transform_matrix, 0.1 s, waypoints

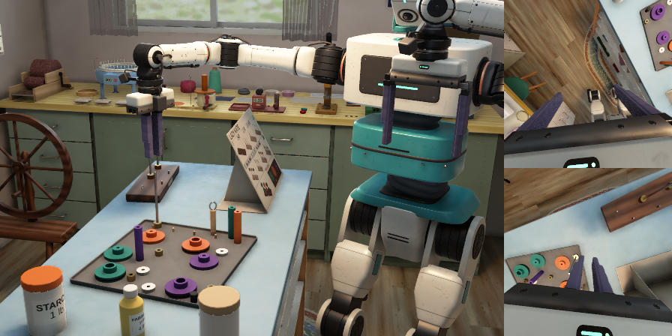R 415 -567 948, 0 0 -100, -100 4 0, 20. L 410 161 1101, 0 0 -100, 0 -100 0, 128. Base. Camera 1489 536 1419, -77 -55 -32, -59 81 1
right matrix: -0.038 -0.999 -0.004 0.415 -0.999 0.038 0.001 -0.567 -0.001 0.004 -1.000 0.948; gripper: 0.020
left matrix: 1.000 0.001 0.000 0.410 0.001 -1.000 0.000 0.161 0.000 0.000 -1.000 1.101; gripper: 0.128
base: 0.000 0.000 0.000

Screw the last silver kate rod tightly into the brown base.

right matrix: 0.265 -0.964 -0.004 0.442 -0.964 -0.265 0.000 -0.535 -0.001 0.004 -1.000 0.943
left matrix: 1.000 0.001 0.000 0.410 0.001 -1.000 -0.001 0.162 0.000 0.001 -1.000 1.101
base: 0.000 0.000 0.001
